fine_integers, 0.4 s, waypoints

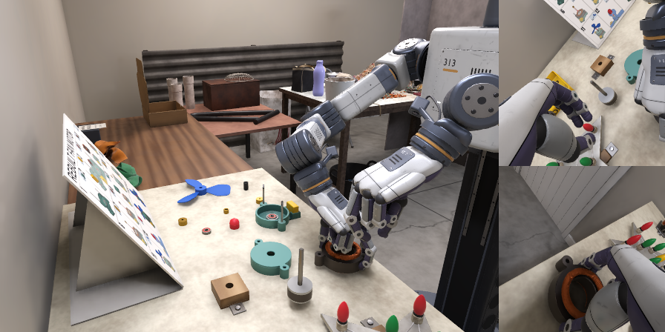R 539 105 27, 0 0 -100, -41 91 0, 76, tips 15 3 125, 24 95 127, 5 94 125, -9 40 61, -21 40 55. L 587 227 162, 0 0 -100, -94 35 0, 14, tips 15 -32 124, 24 -61 125, 6 -62 125, -10 -40 65, -21 -39 59. Base. Camera 942 578 462, -36 -85 -38, -92 40 -2
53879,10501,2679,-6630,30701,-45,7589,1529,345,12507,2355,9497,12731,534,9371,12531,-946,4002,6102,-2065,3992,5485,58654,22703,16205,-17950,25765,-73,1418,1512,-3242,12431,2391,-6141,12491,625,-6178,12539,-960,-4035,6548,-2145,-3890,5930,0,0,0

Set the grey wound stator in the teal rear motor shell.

53879,10537,3282,-6619,30696,-31,6101,1812,5359,11395,2237,7596,12918,524,6554,12031,-1039,4097,5734,-2096,4071,5180,58649,22709,16204,-17950,25767,-75,1395,1507,-3228,12433,2390,-6147,12490,623,-6186,12537,-961,-4034,6526,-2102,-3915,5945,7,0,0
